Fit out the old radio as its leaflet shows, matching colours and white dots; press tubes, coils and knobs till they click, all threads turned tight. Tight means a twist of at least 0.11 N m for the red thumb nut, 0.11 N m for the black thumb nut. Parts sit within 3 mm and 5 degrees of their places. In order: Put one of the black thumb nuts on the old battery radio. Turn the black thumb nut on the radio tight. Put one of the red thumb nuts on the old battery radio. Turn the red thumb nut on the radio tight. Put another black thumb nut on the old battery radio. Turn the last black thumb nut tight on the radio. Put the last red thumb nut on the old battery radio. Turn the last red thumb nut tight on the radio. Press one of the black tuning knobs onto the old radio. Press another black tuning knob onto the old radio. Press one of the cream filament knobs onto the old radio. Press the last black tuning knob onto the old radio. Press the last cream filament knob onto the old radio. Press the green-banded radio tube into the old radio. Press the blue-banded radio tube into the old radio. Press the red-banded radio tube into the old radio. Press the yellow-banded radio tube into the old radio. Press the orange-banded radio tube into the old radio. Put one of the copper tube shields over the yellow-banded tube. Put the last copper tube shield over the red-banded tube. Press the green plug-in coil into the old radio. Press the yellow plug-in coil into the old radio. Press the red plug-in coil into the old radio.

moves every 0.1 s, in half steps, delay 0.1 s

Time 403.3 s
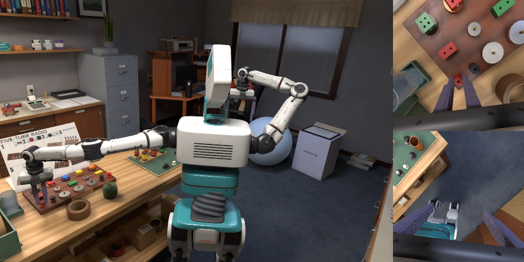C522 R568623604500600500600500494128e630570564 L324711512500600500597500526021e397630501

L500500500500606500500
L500500500500608500500
L500500500500608500500
L500500500500606500500
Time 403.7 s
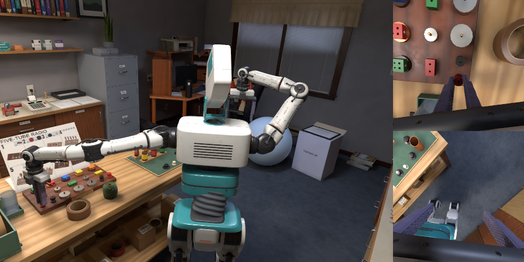C522 R568623604500600500600500494128e630570564 L324711512500600500585500447021e397630501

L500500500500606500500e500510500
L500500500500606500500
L500500500500606500500
L500500500500606500500
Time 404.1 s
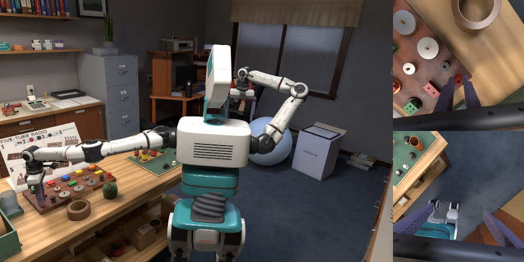C522 R568623604500600500600500494128e630571564 L324711512500600500520500402021e398631501

L500500502500606500500
L500500502500606500500
L500500502500606500500
L500500500500608500500e504508498
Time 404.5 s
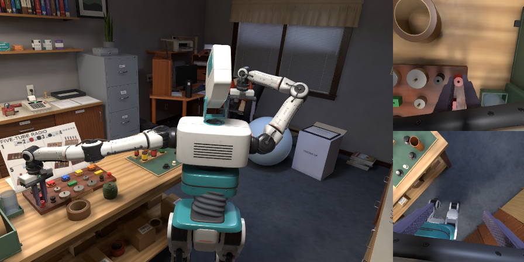C522 R568623604500600500600500494128e630571564 L324711512500600500443500418021e397631501

L500500500500608500500
L500500502500606500500
L500500502500606500500
L500500502500608500500
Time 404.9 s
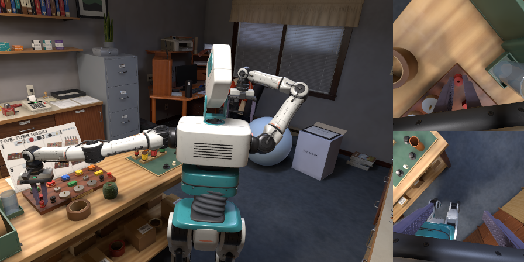C522 R568623604500600500600500494128e630570564 L324711512500600500401500484023e398632501

L500500500500610500494
L500500498500602500500e498506500
L500500498500564500500
hold
